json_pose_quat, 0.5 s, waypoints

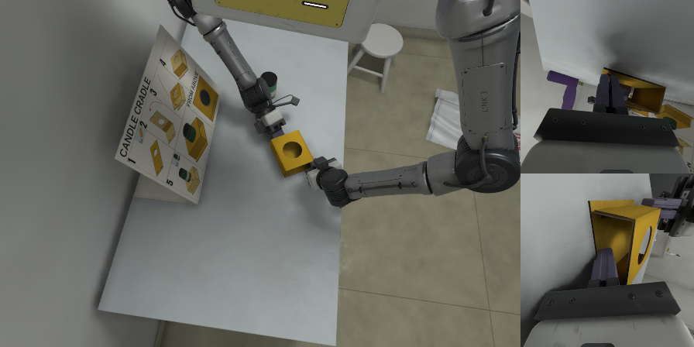R 6 31 15, 55 62 -56, 38 41 83, 0. L 69 151 34, -64 -32 -70, 57 -81 -15, 2. Base. Camera 546 72 955, -41 -8 -91, -23 97 2
{"right": {"position": [0.006, 0.031, 0.015], "rotation": [0.167, 0.317, 0.824, 0.438], "gripper": 0.000}, "left": {"position": [0.069, 0.151, 0.034], "rotation": [0.049, 0.870, 0.305, -0.384], "gripper": 0.002}, "base": [0.000, 0.000, 0.000]}

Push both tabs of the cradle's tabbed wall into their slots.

{"right": {"position": [0.006, 0.029, 0.008], "rotation": [0.164, 0.317, 0.829, 0.431]}, "left": {"position": [0.074, 0.145, 0.030], "rotation": [0.123, 0.883, 0.273, -0.362], "gripper": 0.000}}
